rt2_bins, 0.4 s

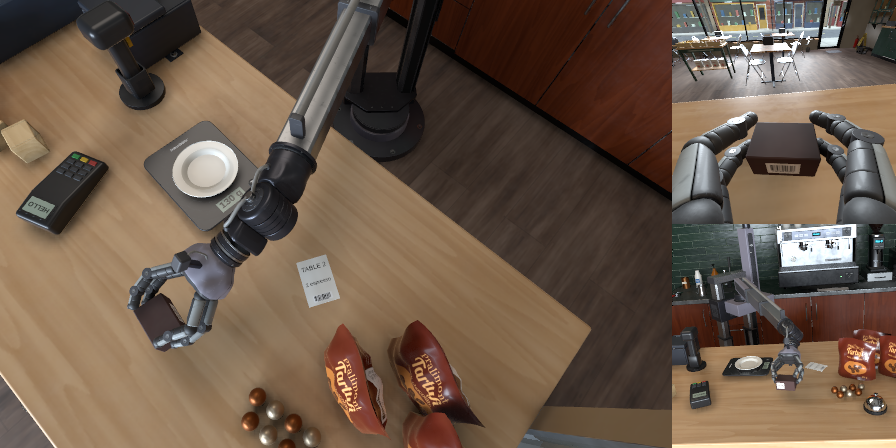R 1198 -595 93, 58 -74 -34, -79 -62 0, 57, tips 19 -37 146, 18 36 146, -18 42 147, -18 -43 147. Camera 1324 -339 746, -40 5 -92, 5 100 3

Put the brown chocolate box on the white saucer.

0 67 135 128 128 128 128 139 128 128 128 128 128 128 128 125 126 128 131 127
